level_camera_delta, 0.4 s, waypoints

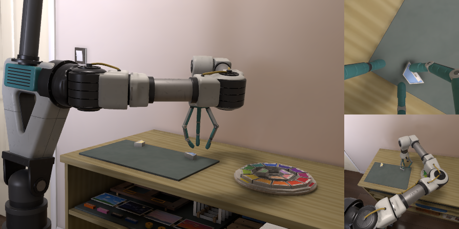R 114 425 1599, 1 100 0, -85 1 53, 42, tips 0 -38 199, 19 11 199, -19 11 199. Base. Camera 494, 1 19 98, 100 -4 0

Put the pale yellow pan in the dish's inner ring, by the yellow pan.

R370501595500498501501t500500500i500500500m500500500
